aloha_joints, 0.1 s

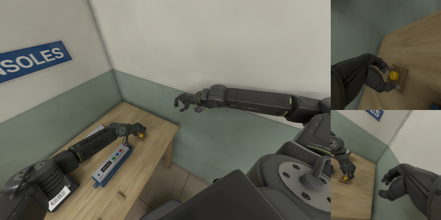R joints 81 89 -90 130 -121 32 -138, 468 -273 1077, 22 24 -95, 92 26 28, 20, tips 12 23 104, 20 56 106, 5 56 105, -9 34 56, -18 33 50. L joints 62 13 -91 63 85 -30 -48, 567 -55 839, 27 -3 -96, -9 99 -5, 34, tips 13 -16 105, 20 -62 106, 5 -63 105, -8 -34 55, -18 -33 50. Torso joints 799. Base. Head -25 45. Camera 127 -36 1472, 64 -30 -71, -42 -91 0
[1.074, 0.232, -1.593, 1.101, 1.482, -0.525, -0.832, 0.42, 0.013, -0.016, 0.105, 0.020, -0.062, 0.106, 0.005, -0.063, 0.105, -0.008, -0.034, 0.055, -0.018, -0.033, 0.050, 1.415, 1.557, -1.576, 2.265, -2.109, 0.564, -2.407, 0.25, 0.012, 0.023, 0.104, 0.020, 0.056, 0.106, 0.005, 0.056, 0.105, -0.009, 0.034, 0.056, -0.018, 0.033, 0.050, 0.799, 0.000, 0.000, 0.000, -0.435, 0.787]

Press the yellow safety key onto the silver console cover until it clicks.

[1.044, 0.208, -1.591, 1.061, 1.484, -0.507, -0.860, 0.23, 0.013, -0.024, 0.105, 0.020, -0.056, 0.105, 0.005, -0.056, 0.105, -0.008, -0.034, 0.056, -0.018, -0.033, 0.050, 1.415, 1.556, -1.576, 2.265, -2.110, 0.564, -2.406, 0.24, 0.012, 0.023, 0.104, 0.020, 0.056, 0.106, 0.005, 0.055, 0.105, -0.009, 0.034, 0.056, -0.018, 0.033, 0.050, 0.800, 0.000, 0.000, 0.000, -0.433, 0.786]
